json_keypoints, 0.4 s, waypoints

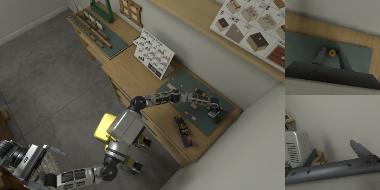R -39 -273 683, 97 6 -24, 8 -99 7, 110. L 618 424 27, 37 -19 -91, -44 -90 0, 41. Base. Camera 314 -164 1321, -23 41 -88, 93 37 -7
{"right": {"points": [-154.8, -279.5, 712.1, -43.6, -208.1, 678.3, -33.7, -337.4, 687.4]}, "left": {"points": [573.0, 446.6, 136.2, 604.5, 396.9, 27.2, 631.4, 451.4, 27.1]}, "base": [0.0, 0.0, 0.000]}

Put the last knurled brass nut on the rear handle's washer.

{"right": {"points": [-155.0, -279.6, 712.0, -43.7, -208.2, 678.2, -33.9, -337.5, 687.4]}, "left": {"points": [572.9, 446.5, 134.1, 604.5, 396.9, 25.2, 631.4, 451.4, 25.2]}, "base": [0.1, -0.1, -0.001]}
